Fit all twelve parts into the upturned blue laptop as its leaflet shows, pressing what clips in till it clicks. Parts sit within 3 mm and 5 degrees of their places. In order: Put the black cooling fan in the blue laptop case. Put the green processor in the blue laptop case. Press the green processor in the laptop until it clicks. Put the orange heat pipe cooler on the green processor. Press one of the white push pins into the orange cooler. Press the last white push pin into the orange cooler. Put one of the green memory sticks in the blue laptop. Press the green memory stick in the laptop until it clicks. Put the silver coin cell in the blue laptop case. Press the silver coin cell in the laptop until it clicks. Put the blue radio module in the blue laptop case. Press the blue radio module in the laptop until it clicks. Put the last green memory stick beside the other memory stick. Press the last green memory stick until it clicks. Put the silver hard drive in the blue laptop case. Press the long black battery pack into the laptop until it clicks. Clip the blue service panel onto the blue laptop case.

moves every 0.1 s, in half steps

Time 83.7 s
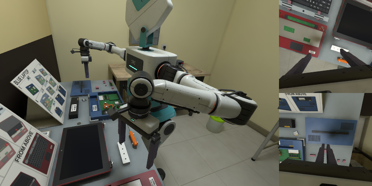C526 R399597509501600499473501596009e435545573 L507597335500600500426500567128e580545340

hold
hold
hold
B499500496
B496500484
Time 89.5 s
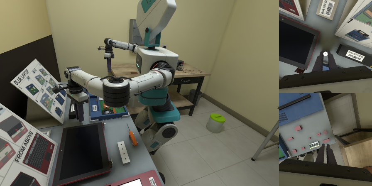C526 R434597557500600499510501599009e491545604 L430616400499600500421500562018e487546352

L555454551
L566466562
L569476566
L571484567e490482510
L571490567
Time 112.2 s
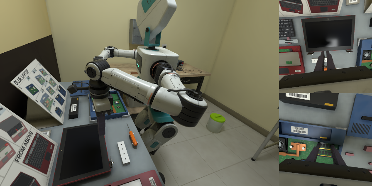C526 R438619468500600500464500593047e439549543 L471597357499600499455500589010e541545334

R500524500
hold
hold
R498508500 L470506506500480500540
R498492498 L442512515500458500540
R500480498 L424516522500446498540e424488504
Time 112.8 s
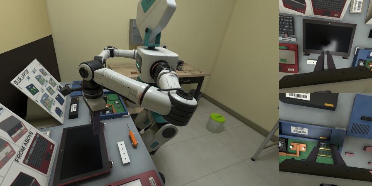C526 R438618467500600500464500593047e439549543 L463599359500600500437500578022e535545334

R501472506 L418518523502438500540
R496476540500506500500 L414518524500436500540
R494480574500512500500 L413520526500436500540
R494482593500514500500 L413518526500436502520
R496482597500514498500 L414518524500436502500
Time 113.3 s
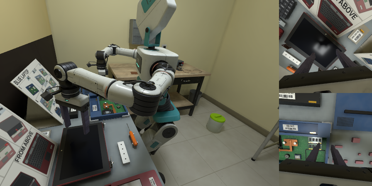C526 R437611484500600500472500596047e442546557 L439604366501600500404501527092e511543338

R496482597500514498500 L414520522500436502500
R493482598502514500500e548486587 L414520524500436502500e423496538
R493480598502514500500 L414520524500436502500
R495480599500516498500 L414518524497436504500
R495482599500516498500 L420518523498440502500
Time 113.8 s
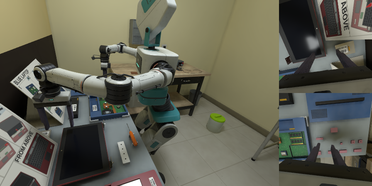C526 R436606512500600499486501599047e457544582 L415609373501600500406501466092e489543351

R493482598502514500500 L427516519500446502500
R494482597502514500500 L442512513499458504500
R494480597502516498500 L459508510499472504500
R495480599502516498500 L479504504500486502500
R494482597502514500500 L494502501
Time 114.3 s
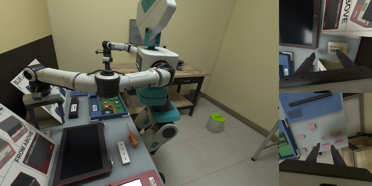C526 R435601540500600499501501600047e478545598 L404612376501600500420501440092e477545362

R495484591502514500500
R496484585502512498500
R495488566500510500500
R498492544500508500500
R498496522
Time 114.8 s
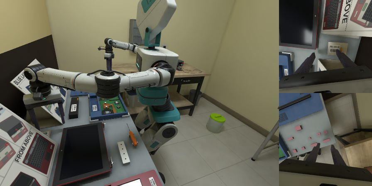C526 R434597558500600499510501599047e491545604 L404612376500600500420500440092e478545361

hold
R500500500502500500500
hold
L502502500
L505508507
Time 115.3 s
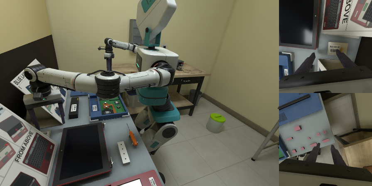C526 R434597558500600500510500599047e491545604 L404612377500600500420500440092e478545361

L506518513500498500500
L504536509
L502550502
L500540500
L498520502
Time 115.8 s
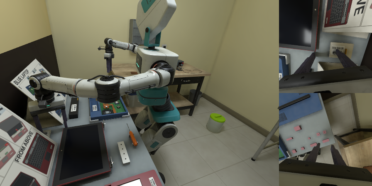C526 R434597558500600500510500599047e491545604 L405621378500600500420500440091e478549361

L500508500
L504508503
L512508511
L525508519
L534508525
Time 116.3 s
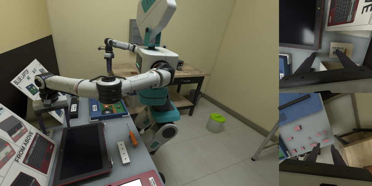C526 R434597558500600500510500599047e491545604 L408621381499600499420498440092e480549359

L539506530
L537506530
L530504522
L520496514
L509482506
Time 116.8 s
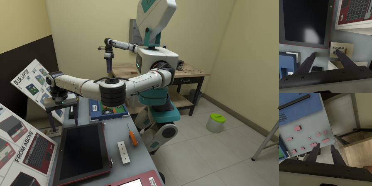C526 R434597558500600500510500599047e491545604 L415621386499600500420499440092e484548355

L502464500
L500456500
L500472502
L500492500
hold
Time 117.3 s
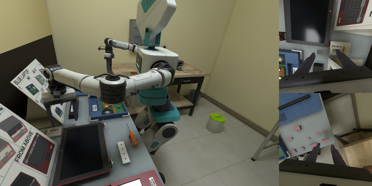C526 R434597558500600500510500599047e491545604 L415614386500600500420500440092e484546355

hold
L478492486502508502460
L453486471505516505460
L435490459509522506460
L429498454509524506500
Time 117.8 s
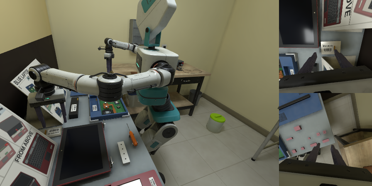C526 R434597558500600500510500599047e491545604 L404612379498600506413501451066e480546358

L439500460507520505460
L456500473505514505463
L478500486
L493502495500502502500
hold
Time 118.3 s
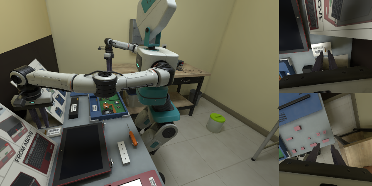C526 R434597558500600500510500599047e491545604 L396612374496599510409501459018e474546366

hold
hold
hold
L526494511498500500500
L554488527494500499500
L573484534494500499500
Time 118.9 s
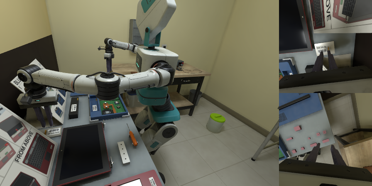C526 R434597558500600500510500599047e491545604 L402611377496600507409499459018e479546360

L582484540494500497500e548484452
L586484541495500495500e546482460
L585484543495500495500
L580484540497500495500
L573486534497500495500
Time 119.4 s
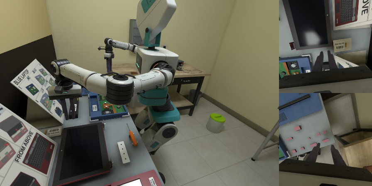C526 R434597558500600500510500599047e491546604 L425606388498600501409498459018e491542349

L558490527497498495500
L539492520
L520496510
L507498503
hold
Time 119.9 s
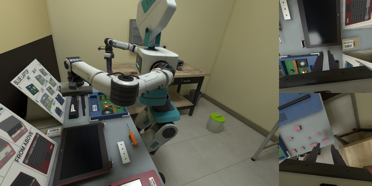C526 R434597558500600500510500599047e491546604 L434605392499600500409499458018e494542347

hold
B501500499
B504500489
B510500473
R500502502 L498502502498502500500 B514500460
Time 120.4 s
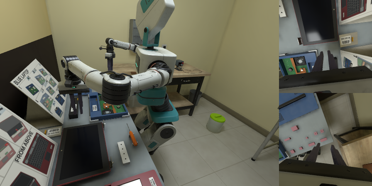C526 R436597563500600500516500599047e494546605 L427604397499600500407500464018e487542348

L497502504 B514499460
B510499472
hold
R500498498 L501498496
hold
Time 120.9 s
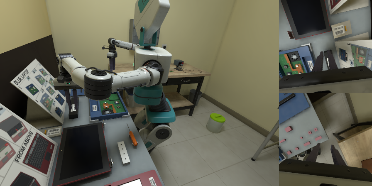C526 R439597569500600500522500597047e501546608 L419605405500600499404499471018e472541353

L500500500
hold
hold
L497502473504496501500
L491504443508490502500
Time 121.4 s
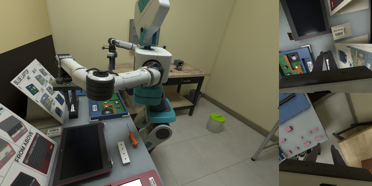C526 R439597569500600500522500597047e501546608 L418605401499600501405500468018e474542352

L479508427510488502500
L468510421509490504500
L456514424507490503500
L446518431506492503500
L440518444504494503500
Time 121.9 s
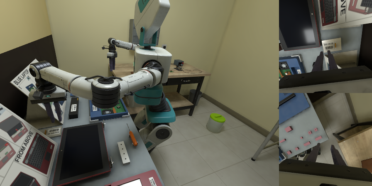C526 R439597569500600500522500597047e501546608 L406609380497600509408501460018e479545347

L439518456
L449516470500498502500
L463512483
L479506492
hold
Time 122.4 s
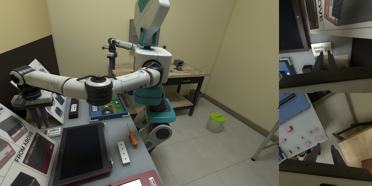C526 R439597569500600500522500597047e501546608 L396612374496599510409501459018e472547353

hold
hold
L524492511496500499500
L550486524494500499500
L567480531492500498500
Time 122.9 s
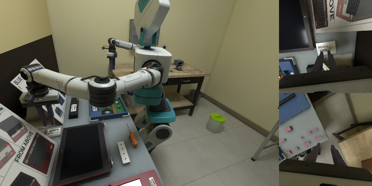C526 R439597569500600500522500597047e501546608 L404610378496600506409499459018e476546350

L575478535493500497500e535482476
L573480532493500495500
L568482529493500495500
L550486524
L535490517499500496500
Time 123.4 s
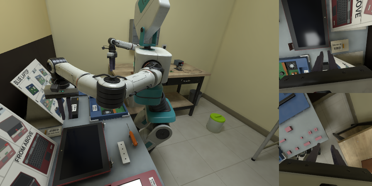C526 R439597569500600500522500597047e501546608 L421605385498600500409498459018e484543344

L519496510499500496500
hold
L500500500
hold
B500500501
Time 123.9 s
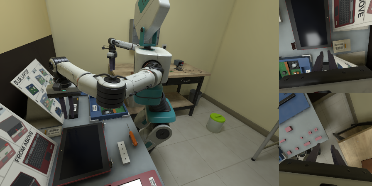C526 R439597569500600500522500597047e501546608 L422605386500600499409500459018e484543344

B500500511
B500500528
R498500498 L502500498 B500500540
L503500496 B500500539
B500500527
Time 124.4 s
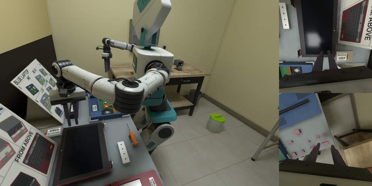C526 R428597558500600500511500599047e487546604 L433605374500600500414500449018e498543340

L498500502
R502500502 L497500504
hold
hold
hold
hold
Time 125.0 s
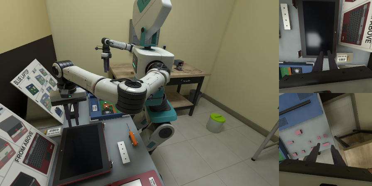C526 R428597557500600500510500599047e485546603 L434605373500600499415500448018e500543339

L475502512504504503500
L447504522507510503500
L429510521509512504500
L418512515509510506500
L413514506507508505500
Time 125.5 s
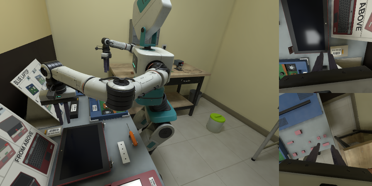C526 R428597557500600500510500599047e485546603 L419606378497600506411501455018e490544345

L413518497505506505500
L421518489502504502500
L432518483502504502500
L446514484
L460510484
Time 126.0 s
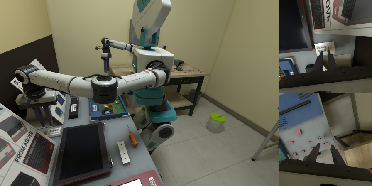C526 R428597557500600500510500599047e485546603 L399611376497599510409501459018e475546356

L480506490
hold
hold
hold
L529482499496500499500
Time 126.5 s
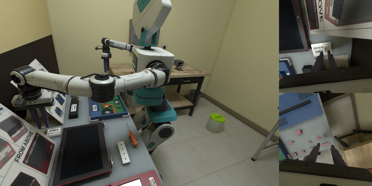C526 R428597557500600500510500599047e485546603 L396612374496599510409500459018e474547358

L561466502494500499500
L586468500494500499500
L602480501493500497500e571482447
L606488502493500495500
L599492503495500495500
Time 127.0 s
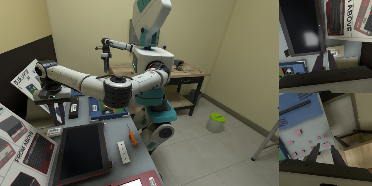C526 R428597557500600500510500599047e485546603 L420605374497600502409498459018e491543344

L577496501495500495500
L555498500
L528498501
hold
L502500500
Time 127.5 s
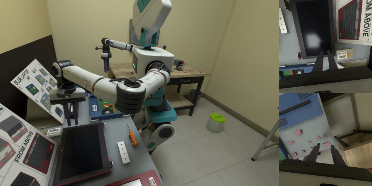C526 R428597557500600500510500599047e485546603 L432605374499600500409499459018e499543340

hold
B500500499
B500500489
B500500473
R502500502 L499500504 B500500461
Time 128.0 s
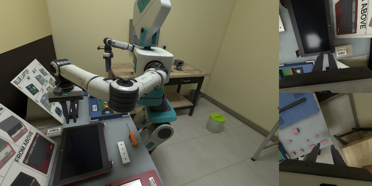C526 R433597563500600500516500599047e490546605 L427605380499600500407499464018e494543341

B500500461
B500500473
hold
R498500498 L501500496
hold
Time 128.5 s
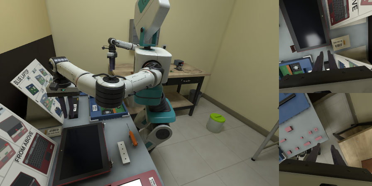C526 R439597569500600500522500598047e501546608 L421605387499600500405499470018e483543345

hold
hold
L476506487502496500500
L452514474506494501500
L435520467508492502500
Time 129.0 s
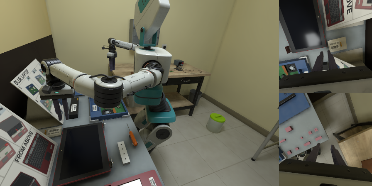C526 R439597569500600500522500598047e501546608 L414607383499600503406500467018e482544346

L428522464507490503500
L432520464507490503500
L437518467506490503500
L450514474503494505500
L465508483503496505500
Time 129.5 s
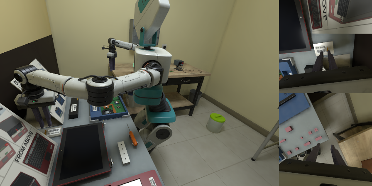C526 R439597569500600500522500598047e501546608 L398611375497600509409501459018e474546352

L481504490
hold
L500500500
hold
L500502500
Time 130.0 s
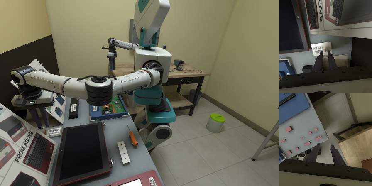C526 R439597569500600500522500598047e501546608 L396612374496599510409500459018e473547352

L500518500
L500534500
L500538500
L500532500
L500520500
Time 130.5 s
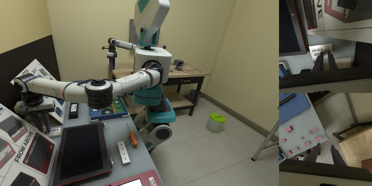C526 R439597569500600500522500598047e501546608 L396620374496599510409500459018e473550352

L500510500500500502481
hold
hold
hold
hold
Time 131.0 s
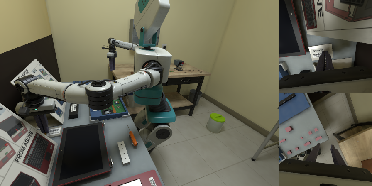C526 R439597569500600500522500598047e501546608 L396621374495599509409499459003e473550352

hold
L500498500
L500488500
L500474500
L502458500
L506446503
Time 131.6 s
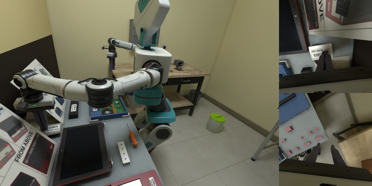C526 R439597569500600500522500598047e501546608 L397614374495599509409499459003e473548352

L522450510
L542460516498500498500
L560476518498502498500e542484471
L571490524500506498500
L580496538498514498500
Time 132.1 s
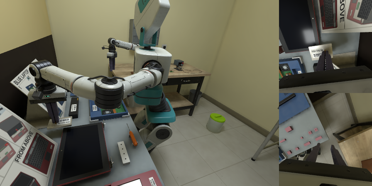C526 R439597569500600500522500598047e501546608 L412606380495600508408499462003e482544345

L584496553497522495500
L577496566497530495500
L569496574496534497500
L562498581494536497500
L555498586494538497500
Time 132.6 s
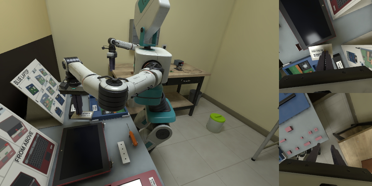C526 R439597569500600500522500597047e501546608 L432605399499600503400499491003e486544343

L548500591494540497500e456490526
L545500592494542499500e448484535
L541500593496542499500
L539500595500542500500
L536500597502542498500
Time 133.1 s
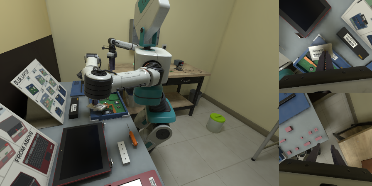C526 R439597569500600500522500598047e501546608 L444606425499600499405499532003e472541354

L532500598502542498500
L530500599502544500500
L530502599502544500500
L528504599505544497500
L525504601505544495500
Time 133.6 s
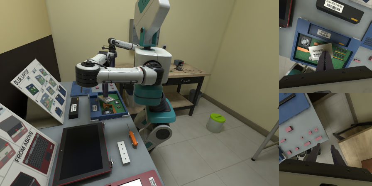C526 R439597569500600500522500598047e501546608 L452606453501600501427500568003e455542375

L523504600507544493500e461502586
R500500500 L523504600507544493500
L523506594507542493500
L518510585505538495500
L511516559503526496500
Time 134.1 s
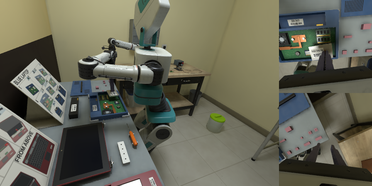C526 R439597569500600500522500598047e501546608 L458609478509600503459500591003e447544399

L506522534502516498500
L503514515
hold
hold
hold
hold
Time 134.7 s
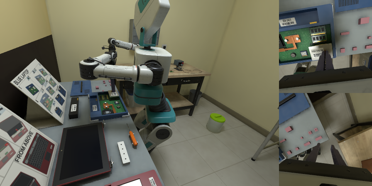C526 R439597569500600500522500598047e501546608 L459611481509599504463500593003e446546404

L496508497
L496516497500500498500
L498520500
L500520500
L500516500
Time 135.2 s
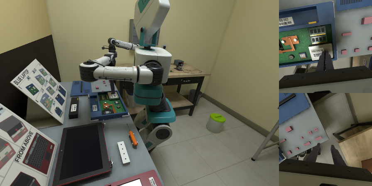C526 R439597569500600500522500598047e501546608 L459616481510599504463500593003e446548403

L500512500
L500510500
L500508500
L500504500
hold
hold
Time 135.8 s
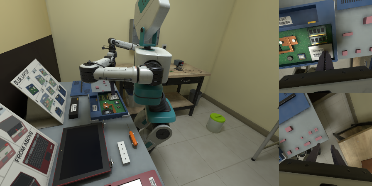C526 R439597569500600500522500598047e501546608 L458618481510599504463500593003e446550403

L500502500500500500510
hold
hold
hold
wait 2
L500492500
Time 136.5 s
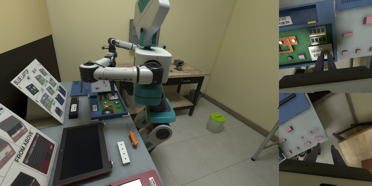C526 R439597569500600500522500598047e501546608 L458618481510599504463500593013e446550403

L500476500
L488468489500490502540
L467474469497474504540
L446484451495458507528
L429492435492442509500
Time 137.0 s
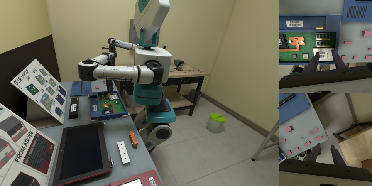C526 R439597569500600500522500598047e501546608 L452612475506600504446500584053e447545397

L421494426492434509500
L419496421493432507500
L419498423495432503500
L421496426498434502500
L421496424498434500500
